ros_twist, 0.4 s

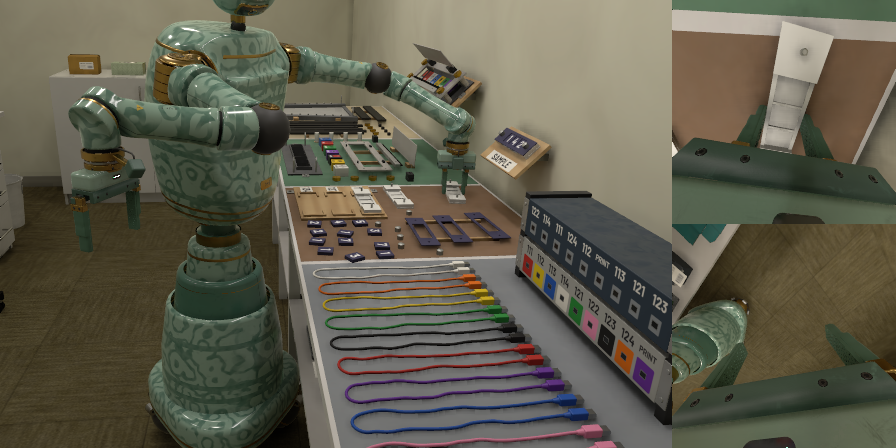R 159 -580 159, 0 0 -100, 0 -100 0, 110. L 559 458 13, 0 1 -100, 94 34 1, 47. Base. Camera 899 -1367 557, -35 87 -34, 92 38 3

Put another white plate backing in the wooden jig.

right_twist: {linear: {x: 0.000, y: 0.000, z: 0.000}, angular: {x: 0.00, y: 0.00, z: 0.00}}
right_gripper: {position: 0.110}
left_twist: {linear: {x: -0.003, y: -0.001, z: 0.047}, angular: {x: 0.00, y: 0.00, z: -0.01}}
left_gripper: {position: 0.039}
cmd_vel: {linear: {x: 0.000, y: 0.000}, angular: {z: 0.000}}
